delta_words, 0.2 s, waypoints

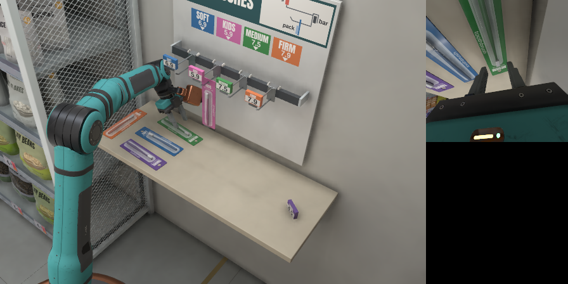R -91 1051 1346, 39 91 -15, 64 -15 75, 42. Camera 1111, 2 65 76, 100 -4 0

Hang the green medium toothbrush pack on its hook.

R right 2 down 1 away 3 cw 2 tipleft 3
